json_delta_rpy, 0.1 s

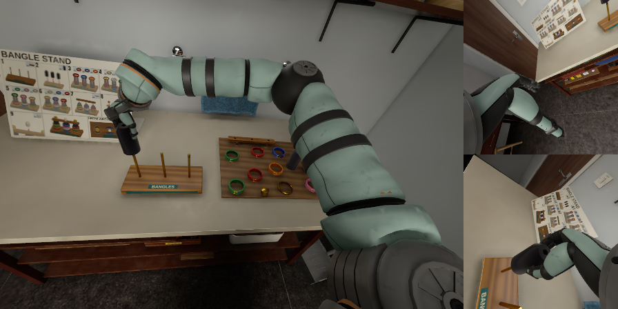R 651 -96 203, 1 0 -100, 94 34 1, 36, tips 12 16 104, 18 66 105, 4 63 105. L 337 401 305, 0 0 -100, -100 0 0, 81, tips 13 10 103, 18 -89 104, 3 -90 105. Base. Head -37 31. Camera 190 -53 519, 54 -51 -66, -58 -80 14

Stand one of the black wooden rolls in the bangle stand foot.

{"right": {"position": {"x": 0.1, "y": -0.7, "z": -3.2}, "grip": 0.27}}
